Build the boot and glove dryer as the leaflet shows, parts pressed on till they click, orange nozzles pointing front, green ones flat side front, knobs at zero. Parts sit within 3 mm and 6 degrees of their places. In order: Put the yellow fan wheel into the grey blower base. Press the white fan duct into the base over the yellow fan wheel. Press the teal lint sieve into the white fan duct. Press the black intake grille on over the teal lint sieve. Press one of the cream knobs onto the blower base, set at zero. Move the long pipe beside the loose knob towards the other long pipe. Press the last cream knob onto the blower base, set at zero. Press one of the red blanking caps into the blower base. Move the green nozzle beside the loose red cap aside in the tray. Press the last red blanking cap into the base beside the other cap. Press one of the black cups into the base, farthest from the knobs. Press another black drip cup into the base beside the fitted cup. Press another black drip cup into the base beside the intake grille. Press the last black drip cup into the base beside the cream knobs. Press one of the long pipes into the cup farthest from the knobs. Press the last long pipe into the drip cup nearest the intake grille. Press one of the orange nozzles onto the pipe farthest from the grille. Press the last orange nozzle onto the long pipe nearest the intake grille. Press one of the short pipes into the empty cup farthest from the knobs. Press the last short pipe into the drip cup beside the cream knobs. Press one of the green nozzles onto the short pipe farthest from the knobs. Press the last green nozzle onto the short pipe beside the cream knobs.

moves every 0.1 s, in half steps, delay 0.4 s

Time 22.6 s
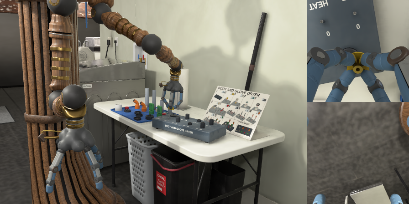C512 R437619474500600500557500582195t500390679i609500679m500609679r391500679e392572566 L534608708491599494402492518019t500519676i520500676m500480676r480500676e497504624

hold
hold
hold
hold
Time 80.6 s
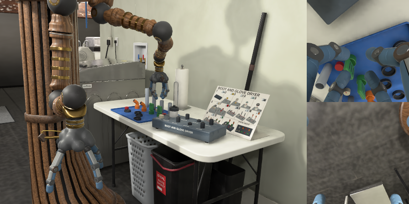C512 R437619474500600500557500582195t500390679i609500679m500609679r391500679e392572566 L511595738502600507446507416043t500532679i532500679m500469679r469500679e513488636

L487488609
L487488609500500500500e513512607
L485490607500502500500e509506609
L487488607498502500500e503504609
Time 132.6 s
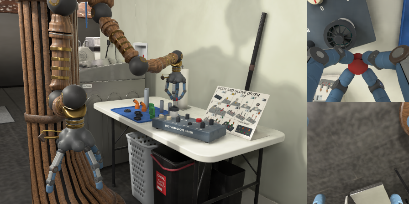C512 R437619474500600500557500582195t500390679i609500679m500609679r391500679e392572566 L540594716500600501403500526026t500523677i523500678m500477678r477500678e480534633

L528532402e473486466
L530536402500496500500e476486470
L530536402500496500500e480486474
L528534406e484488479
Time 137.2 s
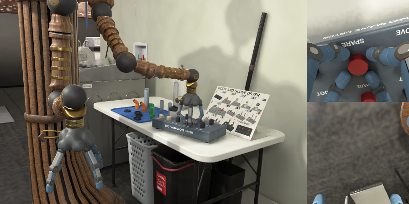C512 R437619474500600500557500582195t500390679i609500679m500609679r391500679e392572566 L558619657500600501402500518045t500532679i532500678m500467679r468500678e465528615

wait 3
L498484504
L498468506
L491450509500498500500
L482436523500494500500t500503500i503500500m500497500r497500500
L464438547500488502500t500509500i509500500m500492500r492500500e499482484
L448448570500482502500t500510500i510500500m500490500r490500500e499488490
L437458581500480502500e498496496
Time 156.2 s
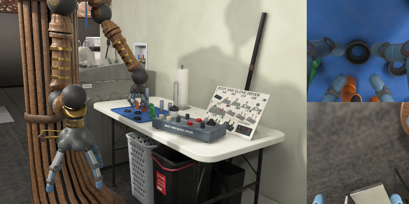C512 R437619474500600500557500582195t500390679i609500679m500609679r391500679e392572566 L471625787500600500415500447066t500543679i543500679m500457679r457500679e479554684

L498522500
L498510500
hold
hold
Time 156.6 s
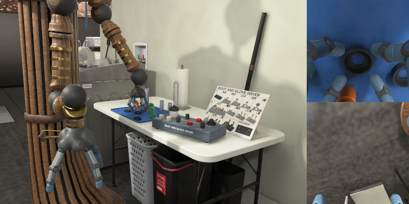C512 R437619474500600500557500582195t500390679i609500679m500609679r391500679e392572566 L471634787500600500415500447066t500543679i543500679m500457679r457500679e478555684

Lt500495500i495500500m500505500r505500500
hold
Lt500494500i495500500m500506500r505500500
Lt500495500i495500500m500506500r505500500
Lt500499500i499500500m500502500r501500500
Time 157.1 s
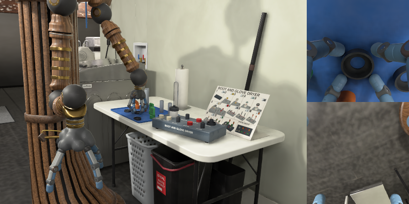C512 R437619474500600500557500582195t500390679i609500679m500609679r391500679e392572566 L471636787500600500415500447066t500543679i542500679m500457679r457500679e477555684

Lt500497499i495500498m500505498r505500498
Lt500494497i490500496m500510496r509500496
Lt500492496i488500495m500512495r512500495
hold
Lr510500496
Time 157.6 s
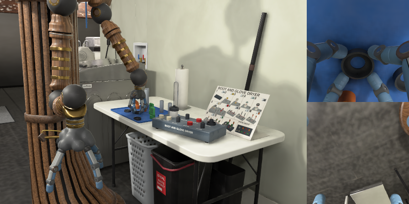C512 R437619474500600500557500582195t500390679i609500679m500609679r391500679e392572566 L471636787500600500415500447054t500537679i537500679m500463680r463500679e477555684

Li490500496
hold
hold
L500486500
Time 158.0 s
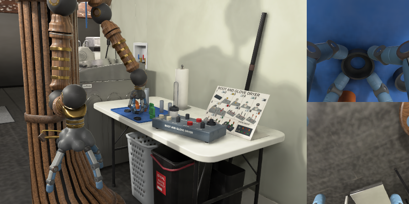C512 R437619474500600500557500582195t500390679i609500679m500609679r391500679e392572566 L471636787500600500415500447052t500536678i536500678m500464679r464500678e477555684

L500470498
L502448496e516490497
L505430492e521486494
L511416483e521484488
L518414473498502500500e524482478
L532430452
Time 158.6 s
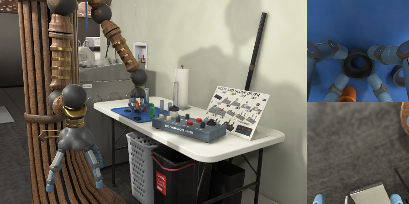C512 R437619474500600500557500582195t500390679i609500679m500609679r391500679e392572566 L471632787500600500415500447052t500536678i536500678m500464679r464500678e478555684

L545452433
L556468422
L559476416
L561478413e513460413
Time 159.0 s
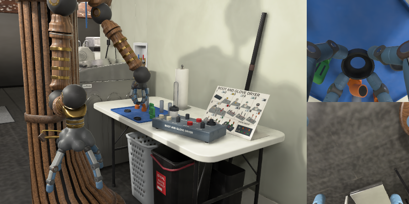C512 R437619474500600500557500582195t500390679i609500679m500609679r391500679e392572566 L474614782500600501415501448052t500536678i536500678m500464679r464500678e483552680

L561478413e511456415
L563478415e505458418
L561478415e500460422
L561478415e496458423
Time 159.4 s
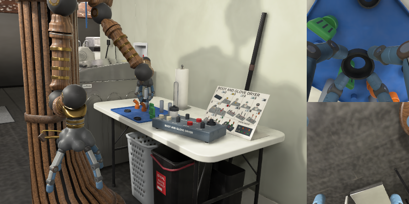C512 R437619474500600500557500582195t500390679i609500679m500609679r391500679e392572566 L487607765500600501415501448052t500536678i536500678m500464679r464500678e486546664

L561478415e492456427
L561478417e490456431
L561478417e487458435
L561478417e485458437
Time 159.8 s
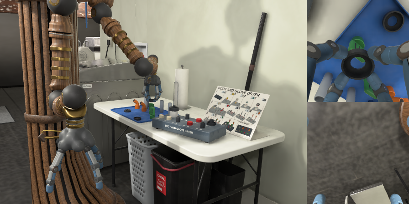C512 R437619474500600500557500582195t500390679i609500679m500609679r391500679e392572566 L501602745500600500415500448052t500536678i536500678m500464679r464500678e487537645

L561478417e485458441
L561484415e482460446
L561488415e482462452
L561492415e481464456
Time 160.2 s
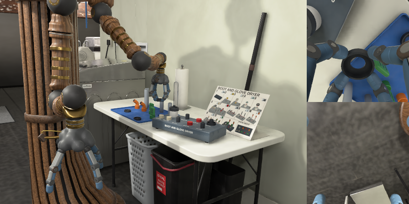C512 R437619474500600500557500582195t500390679i609500679m500609679r391500679e392572566 L514597726500600500415500448052t500536678i536500678m500464679r464500678e484527629

L561498415e483468463
L563504415e484472469
L563506417e486476473
L561512417e488480477
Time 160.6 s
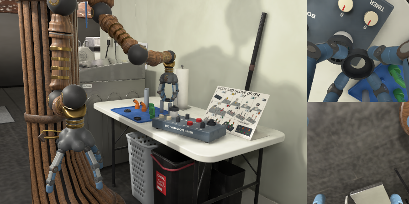C512 R437619474500600500557500582195t500390679i609500679m500609679r391500679e392572566 L528594707500600500415500448052t500536678i536500678m500464679r464500678e480518617

L561516415e491482483
L561516415e495484488
L561516417e499488492
L559518418e502490494
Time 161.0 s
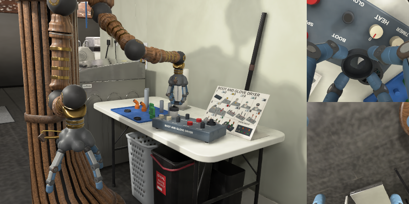C512 R437619474500600500557500582195t500390679i609500679m500609679r391500679e392572566 L542595688500600500415500448052t500536678i536500678m500464679r464500678e476512610

L561518417e508490499
L561516417e512490503
L559518416m500511495r509501497e515492507
L552520428e517496511
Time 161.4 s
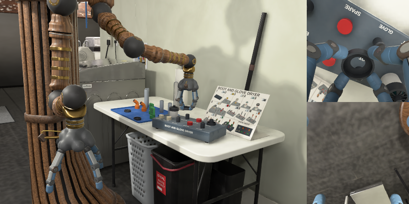C512 R437619474500600500557500582195t500390679i609500679m500609679r391500679e392572566 L556599669499600500415500448052t500536678i536500678m500464679r464500678e475509607

L541522443e517500513
L527522464
L514520481
L504512494
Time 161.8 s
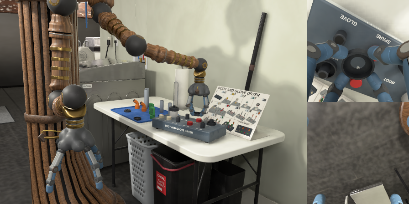C512 R437619474500600500557500582195t500390679i609500679m500609679r391500679e392572566 L569604650499600500415499448052t500536678i536500678m500464678r464500678e478506608

hold
hold
hold
hold
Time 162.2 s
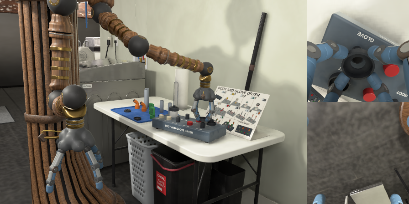C512 R437619474500600500557500582195t500390679i609500679m500609679r391500679e392572566 L575609642499600500415500448052t500536678i536500678m500465678r464501678e481507610

L498498504
L498498506
hold
hold
hold
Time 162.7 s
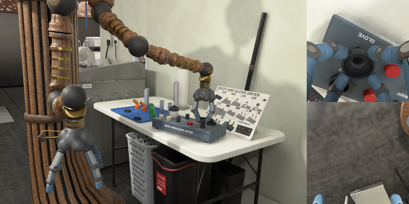C512 R437619474500600500557500582195t500390679i609500679m500609679r391500679e392572566 L575609642500600500415500448052t500536678i536500678m500465678r464501678e480507610

L498504502
L498510504
L500516504
L500520502
L498526502
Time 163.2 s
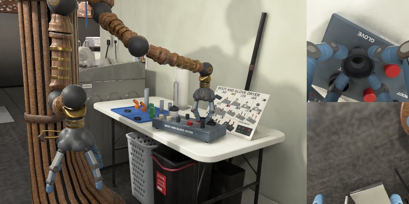C512 R437619474500600500557500582195t500390679i609500679m500609679r391500679e392572566 L575609643500600500415500448052t500536678i536500678m500465678r464501678e480507610

L498530504
L498532502
L498532502
L498520504
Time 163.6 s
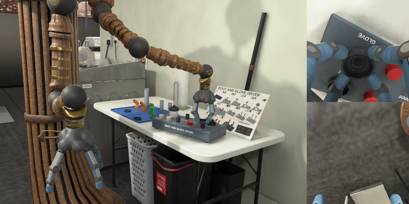C512 R437619474500600500557500582195t500390679i609500679m500609679r391500679e392572566 L575612643500600500415500448052t500536678i536500678m500465678r464501678e481509612

hold
hold
L498498502t500495498i492499497m500508497r507501497
L498494502t500498499i497500499m500503499r502500499e508492499
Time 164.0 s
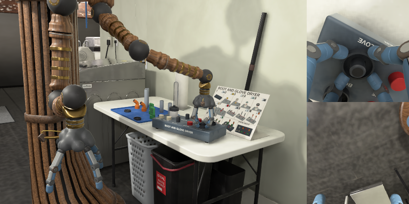C512 R437619474500600500557500582195t500390679i609500679m500609679r391500679e392572566 L575619643500600500415500448052t500536678i536500678m500465678r464501678e481513614

Lt500501500i501500500m500499500r499500500
Lt500501500i501500500m500499500r499500500
L498498502500500500500t500502500i502500500m500498500r498500500
Lt500502500i502500500m500498500r498500500
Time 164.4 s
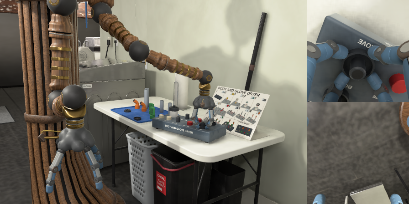C512 R437619474500600500557500582195t500390679i609500679m500609679r391500679e392572566 L575620643500600500415500448052t500536678i536500678m500464678r464501678e481513615

Lt500505500i505500500m500495500r495500500
Li505500500m500495500
Lr496499500
hold
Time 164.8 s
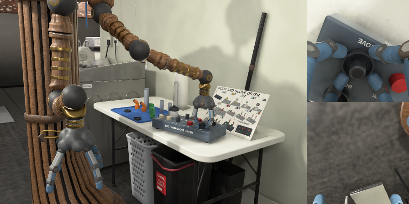C512 R437619474500600500557500582195t500390679i609500679m500609679r391500679e392572566 L575620643500600500415500448057t500538678i538500679m500462678r462501678e482512614

Lt500501500m500499500
hold
hold
L498486502
L498470504
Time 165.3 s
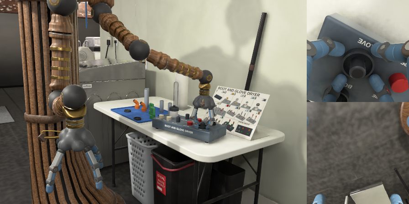C512 R437619474500600500557500582195t500390679i609500679m500609679r391500679e392572566 L575620643500600500415500448067t500543679i543500679m500457679r457500678e482512614

L493450507
L487436517
L471442536t500497499i496500499m500504499r504500499
L455456557500498502500t500499500i499500500m500501500r501500500e487486483
L442468574t500498499i496500499m500503499r503500499e487492487
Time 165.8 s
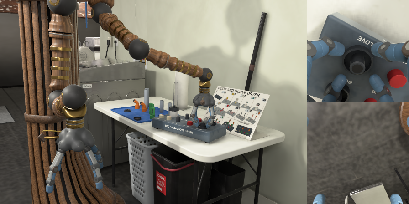C512 R437619474500600500557500582195t500390679i609500679m500609679r391500679e392572566 L575615643500600500415500448067t500544679i543500679m500457679r457500678e481511613

L435476581t500501501i501500501m500499501r499500501e485502491
L431480587e486508495
L431480585e490510499
L433478585e496510504
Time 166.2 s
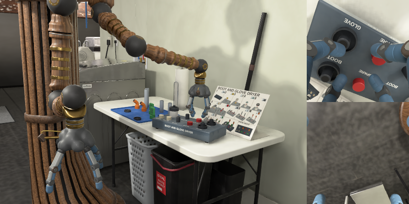C512 R437619474500600500557500582195t500390679i609500679m500609679r391500679e392572566 L568604652500600499415500447064t500542678i541500678m500458678r458500678e478507608

L433480587502498502500e500512506
L431482587e503514510
L431482587e507516515
L431488587e511520519
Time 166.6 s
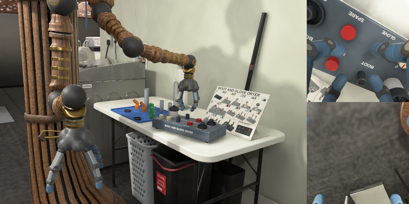C512 R437619474500600500557500582195t500390679i609500679m500609679r391500679e392572566 L553599670501600499415500447066t500543679i542500679m500457679r457500679e474508606

L431494587500498502500
L433498587
L433500587
L431504585
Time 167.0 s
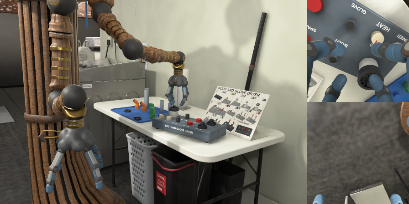C512 R437619474500600500557500582195t500390679i609500679m500609679r391500679e392572566 L538595689500600500415500447066t500543679i542500679m500457679r457500679e474511608

L431508585500498500500
L431514585e520534546
L431516587e522534552
L431516585
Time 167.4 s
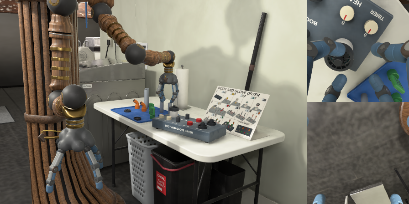C512 R437619474500600500557500582195t500390679i609500679m500609679r391500679e392572566 L524595707500600500416500446066t500543679i542500679m500457679r457500679e477517614

L433516585
L433516585500498500500
L431516587
L431516585
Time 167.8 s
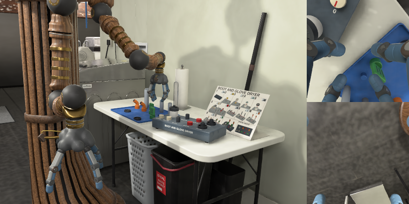C512 R437619474500600500557500582195t500390679i609500679m500609679r391500679e392572566 L509597725500600499416500445066t500543679i542500679m500457679r457500679e481525624

L431516585
L433516585502498500500
L433516585e500538580
L431516585e497536584
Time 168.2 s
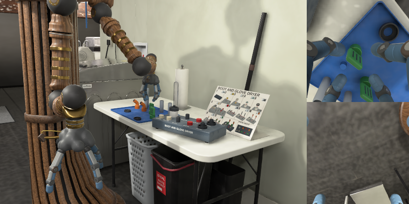C512 R437619474500600500557500582195t500390679i609500679m500609679r391500679e392572566 L494601744500600499417500445066t500543679i542500679m500457679r457500679e484535640

L431516585
L431516583
L431516583
L431516585502498498500
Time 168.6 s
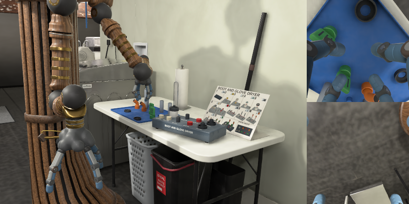C512 R437619474500600500557500582195t500390679i609500679m500609679r391500679e392572566 L480605762500600500417499444066t500543679i542500679m500457679r457500679e484545658

L433518583
L437524579e474518578
L442534570e477512566
L458550553
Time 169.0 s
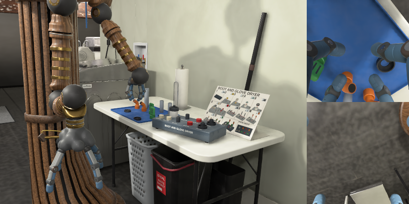C512 R437619474500600500557500582195t500390679i609500679m500609679r391500679e393572566 L465608781499600499417499444066t500543679i542500679m500457679r457500679e480553678

L473558534
L484548521
L491532511
L498514504502498500500
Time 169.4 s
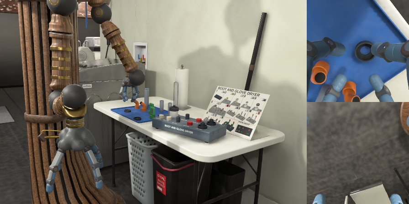C512 R437619475500600500557500582195t500390679i609500679m500609679r391500679e393572566 L452615797500600499418499443066t500543679i542500679m500457679r457500679e474558696

hold
hold
hold
hold
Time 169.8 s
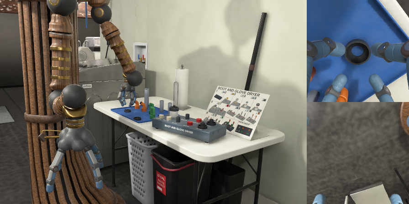C512 R437619475500600500557500582195t500390679i609500679m500609679r391500679e393572566 L449625801500600499418500443066t500543679i542500679m500457679r457500679e470560700

L500500498
hold
hold
hold
L498516500
